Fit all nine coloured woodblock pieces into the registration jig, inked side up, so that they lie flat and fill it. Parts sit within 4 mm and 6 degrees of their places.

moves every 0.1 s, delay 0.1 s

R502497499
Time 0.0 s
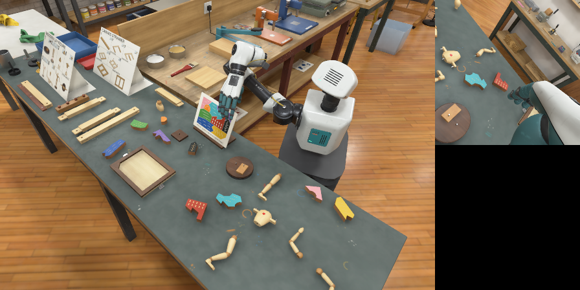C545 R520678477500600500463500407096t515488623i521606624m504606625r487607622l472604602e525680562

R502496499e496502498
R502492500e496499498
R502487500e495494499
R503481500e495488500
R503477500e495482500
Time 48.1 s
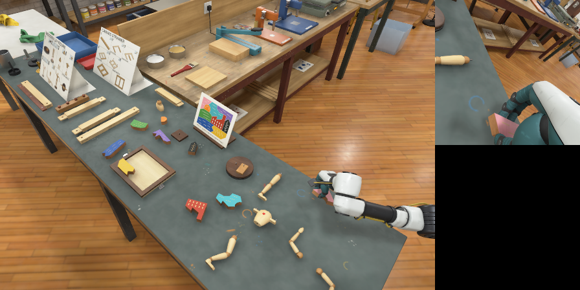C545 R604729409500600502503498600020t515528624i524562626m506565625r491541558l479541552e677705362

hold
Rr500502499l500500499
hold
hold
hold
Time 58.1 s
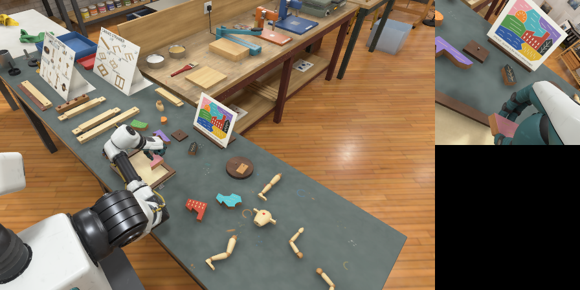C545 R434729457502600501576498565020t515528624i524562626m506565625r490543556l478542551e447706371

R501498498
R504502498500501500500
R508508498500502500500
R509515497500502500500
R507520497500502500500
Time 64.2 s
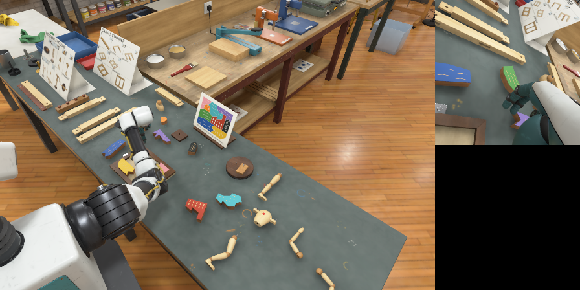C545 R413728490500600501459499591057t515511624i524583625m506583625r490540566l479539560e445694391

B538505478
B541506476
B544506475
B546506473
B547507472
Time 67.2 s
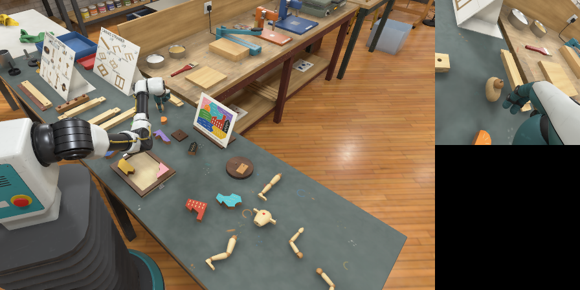C545 R426729547500600501493499600057t515511624i524583625m506583625r490540566l479539560e422694444

R499545484
R500533492t500505500i500494500m500495500
R499521498
R498513499t500505500i500495500m500495500
R499505499t500504500i500495500m500495500
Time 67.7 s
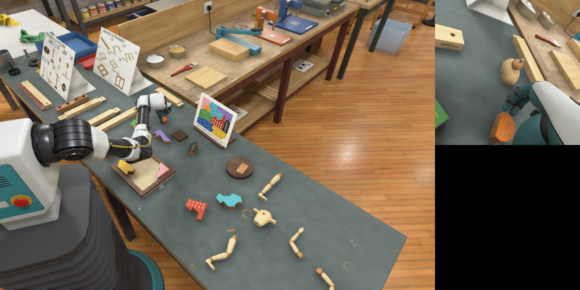C545 R427746542500600501493499600050t515514624i524579625m506579625r490540566l479539560e422699438

Rt500504500m500495500
Rt500504500i500496500m500495500
Rt500504500i500496500m500495500
Rt500499500i500496500m500501500
Ri500499500m500501500
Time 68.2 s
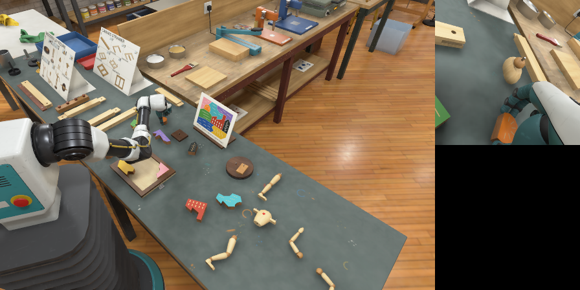C545 R427748542500600501493499600040t515518625i524573625m506573625r490540566l479539560e422700438

Rt501508499i499499500m500496499l500500499
Rt501517497i499496499m500492498r500500497l500500497
Rt502521496i499492499m500490498l501500497
R499494499t501516497i499493499m500492498r500500497
R499486499t501516497i499492499m500490498r500500497l501501498
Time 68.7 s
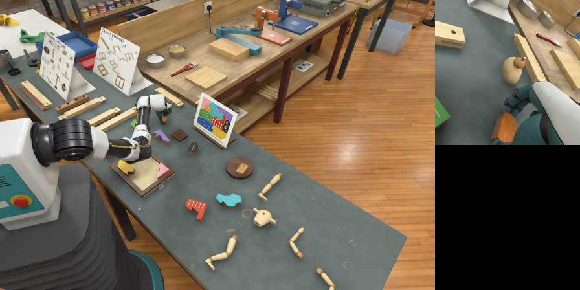C545 R427748543500600501493499600037t515520624i524572625m506573625r490540563l479539557e422700438

R497474499i499492498m500490497l500500498
R494461498500498500500t501517496r500500497l500500498
R484456496500492500500t501518496i499492498r500500497l500500498
R472461495500485500500t501519496i499492498l500501498
R459473493500479500500r500501498l500501498
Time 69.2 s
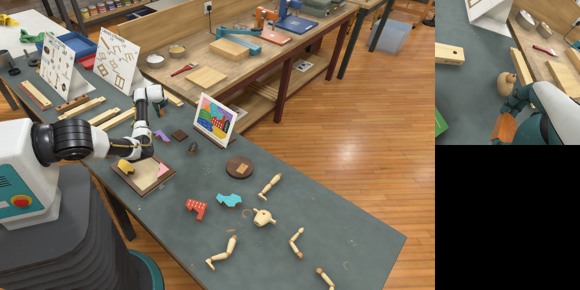C545 R423733542500600502486498599037t515520624i524571625m506572625r490540559l479540554e424698439

R449486493500474500500l500501498
R443494492500471500500
R442497492500471500500r499501499l500501499
R442498492500471500500
R443498492500471500500
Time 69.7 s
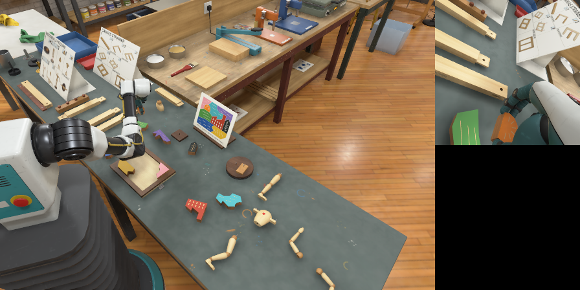C545 R397728539500600502444499583037t515520624i524571625m506572625r490541557l478541551e415699442

R445498492500472500500m500490497r500501499
R447498492500473501500
R456498493500478501500
R469498495500484500500
R483498496500491500500
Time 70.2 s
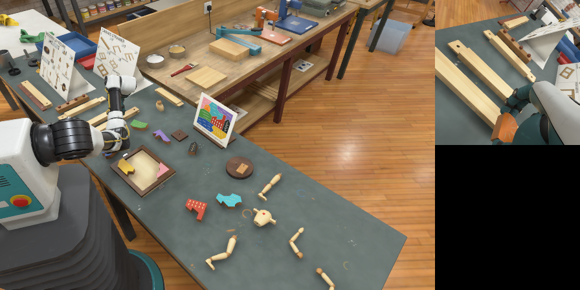C545 R372728536499600501414498551037t515520624i524571625m507572625r490542556l478542551e400695447

R492498498500496500500
hold
hold
hold
hold
B493501495
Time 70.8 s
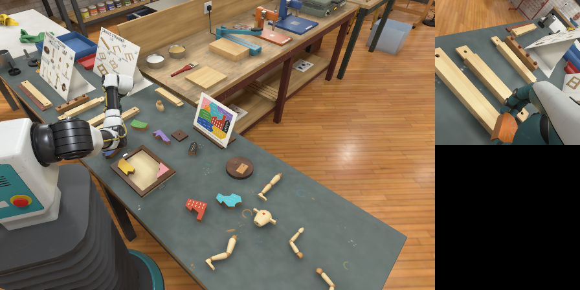C545 R369728535499600501411498546037t515520624i524571625m507572625r490542556l478542551e397694448

R500498498 B482502487
B469503477
B458505469
B449506462
B441507457
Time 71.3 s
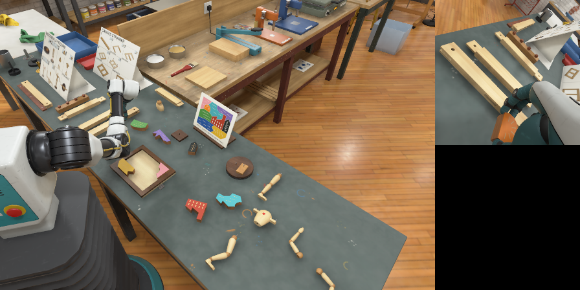C545 R381728523499600501414498552037t515520624i524571625m507572625r490542556l478542551e404695433

B438508454
B437509453
B438509454
B443507458
B449506462
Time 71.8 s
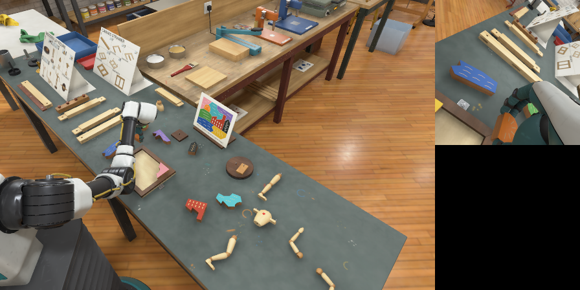C545 R410728483499600501424498565037t515520624i524571625m507572625r490542556l478542551e417694392

B460505469
B471504478
B483502487
hold
hold
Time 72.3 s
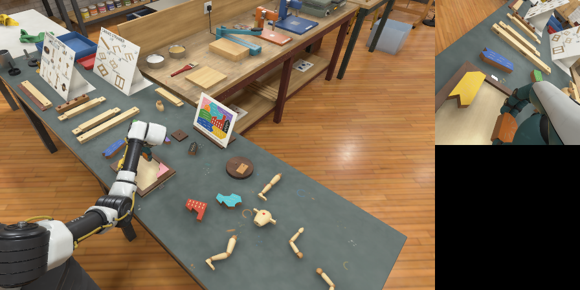C545 R424728456499600502432498573037t515520624i524571625m507572625r490542556l478542551e421693366

hold
hold
hold
hold
hold
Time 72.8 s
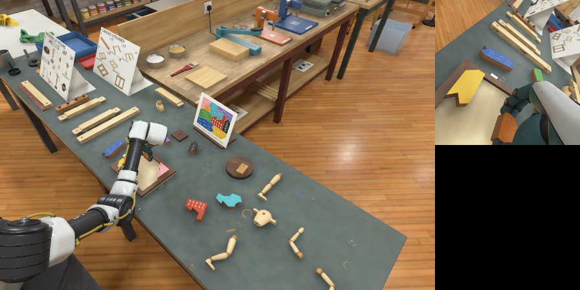C545 R424729458499600501432498573037t515520624i524571625m507572625r490542556l478542551e421694366

hold
hold
hold
hold
R501502495
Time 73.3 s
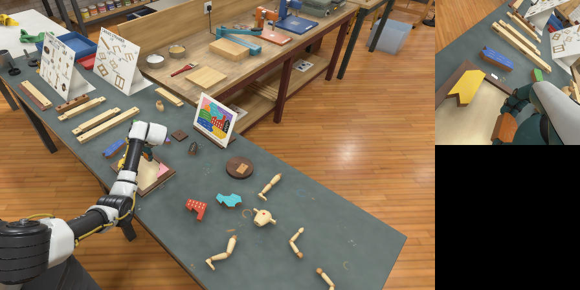C545 R424728457499600501432498573037t515520624i524571625m507572625r490542556l478542551e421694366

R503508492
R503516492
R501521495
R500519498
R499513499
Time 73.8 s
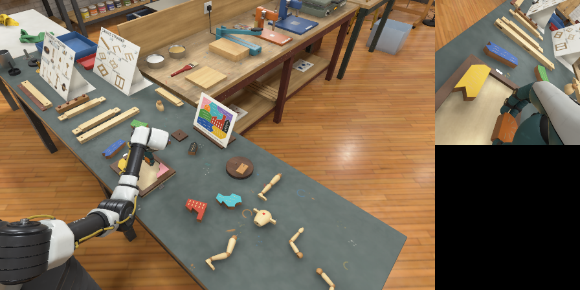C545 R425733455499600501432498573037t515520624i524571625m507572625r490542556l478542551e422696363

R499506499
hold
hold
hold
R499500498
R498503497501500500500
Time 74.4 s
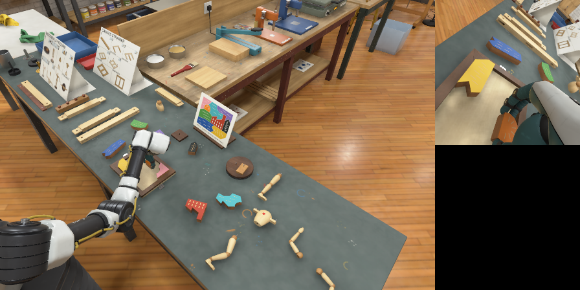C545 R425738455499600501432498573037t515520624i524571625m507572625r490542556l478542551e422696363

R498506497
R499507498
R499508499
R499510499t500519496m499489496r500501499
R499509499
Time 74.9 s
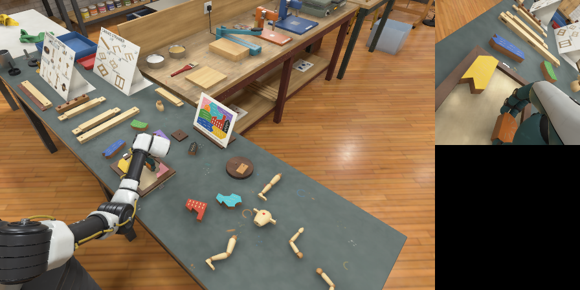C545 R425743455499600502432498573037t515520624i524571625m507572625r490542556l478542551e422698362

R499506500
R499503500
hold
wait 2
R499499498t500510499i500496500m500495499
R499500499t500501500i500499500m500499500
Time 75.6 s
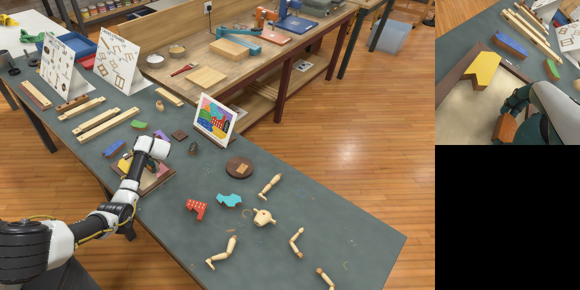C545 R425746455499600502432498573037t515520624i524571625m506572625r490543556l478542551e422697362

Rt500498500i500502500m500502500
R499499499t500496500i500504500m500504500
Rt500494500i500508500m500507500r500499502l500499501
R499497499r500498506l500500503
R499490499t501498500r500499504l500499503
